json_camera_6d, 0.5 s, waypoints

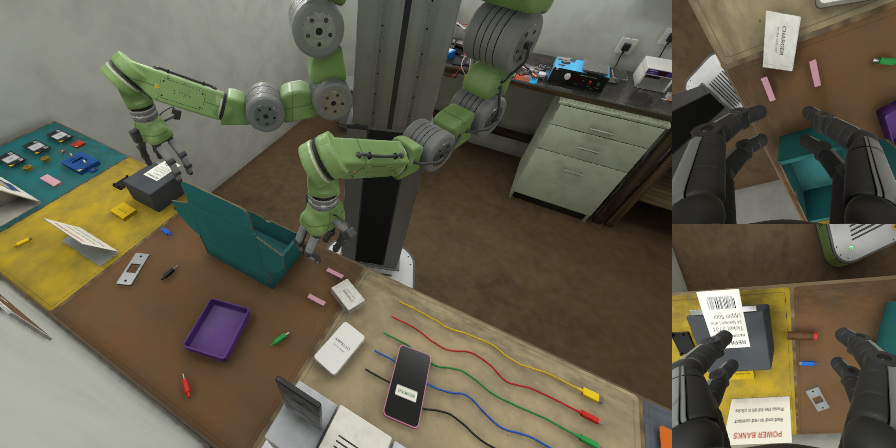R -471 -164 911, -1 67 74, 84 41 -35, 109, tips 18 -63 147, 18 63 147, -18 63 147, -18 -63 147. L -32 56 752, -5 67 74, -76 46 -46, 37, tips 18 27 147, 18 -26 147, -18 -26 147, -18 27 147. Base. Camera 712, 2 -67 -74
{"right": {"position": [-0.471, -0.164, 0.911], "rotation": [0.538, -0.620, 0.571, 0.843, 0.406, -0.352], "gripper": 0.109, "thumb": [0.018, -0.063, 0.147], "index": [0.018, 0.063, 0.147], "middle": [-0.018, 0.063, 0.147], "ring": [-0.018, -0.063, 0.147]}, "left": {"position": [-0.032, 0.056, 0.752], "rotation": [0.647, 0.585, -0.489, -0.761, 0.458, -0.460], "gripper": 0.037, "thumb": [0.018, 0.027, 0.147], "index": [0.018, -0.026, 0.147], "middle": [-0.018, -0.026, 0.147], "ring": [-0.018, 0.027, 0.147]}, "base": [0.000, 0.000, 0.000]}

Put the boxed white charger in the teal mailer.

{"right": {"position": [-0.471, -0.164, 0.912], "rotation": [0.538, -0.620, 0.572, 0.843, 0.407, -0.352], "gripper": 0.110, "thumb": [0.018, -0.063, 0.147], "index": [0.018, 0.063, 0.147], "middle": [-0.018, 0.063, 0.147], "ring": [-0.018, -0.063, 0.147]}, "left": {"position": [-0.011, 0.077, 0.743], "rotation": [0.618, 0.598, -0.510, -0.785, 0.439, -0.437], "gripper": 0.052, "thumb": [0.018, 0.036, 0.147], "index": [0.018, -0.035, 0.147], "middle": [-0.018, -0.035, 0.147], "ring": [-0.018, 0.035, 0.147]}, "base": [0.000, 0.000, 0.000]}
